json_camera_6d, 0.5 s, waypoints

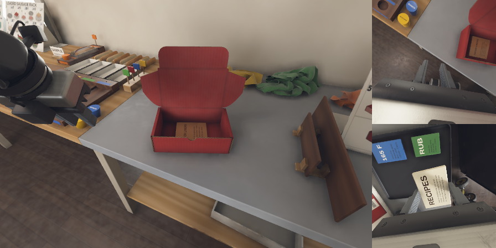R 684 240 171, 0 75 66, -40 60 -69, 69. L -215 -9 342, 2 41 91, 100 3 -4, 30. Base. Head 2 41. Camera 380, 0 -76 -66
{"right": {"position": [0.684, 0.240, 0.171], "rotation": [0.918, 0.261, -0.300, -0.397, 0.603, -0.692], "gripper": 0.069}, "left": {"position": [-0.215, -0.009, 0.342], "rotation": [0.039, -0.913, 0.407, 0.999, 0.026, -0.037], "gripper": 0.030}, "base": [0.000, 0.000, 0.000], "head": [0.036, 0.715]}

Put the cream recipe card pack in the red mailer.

{"right": {"position": [0.597, 0.164, 0.194], "rotation": [0.987, 0.102, -0.126, -0.162, 0.647, -0.745], "gripper": 0.061}, "left": {"position": [-0.215, -0.009, 0.342], "rotation": [0.039, -0.913, 0.407, 0.999, 0.026, -0.038], "gripper": 0.030}, "base": [0.000, 0.000, 0.000], "head": [0.036, 0.715]}
